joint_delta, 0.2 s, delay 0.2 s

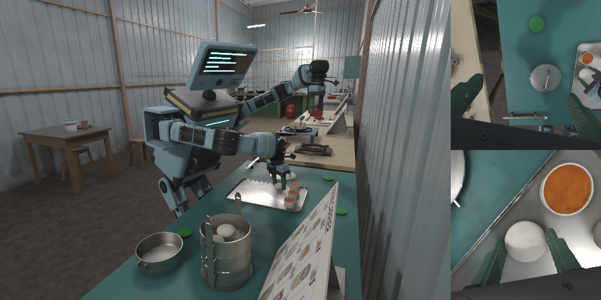R joints 113 -2 -103 84 85 -69 17, 451 112 22, 5 13 -99, 94 -34 1, 53. L joints 148 55 -95 82 -74 114 -149, 499 390 365, -1 0 -100, 0 -100 0, 110. Torso joints 414. Base. Camera 986 -897 534, -63 72 -28, 76 65 -3

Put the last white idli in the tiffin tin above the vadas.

R516507511511514488511497 L499501500501500499500500 T501 B500500500
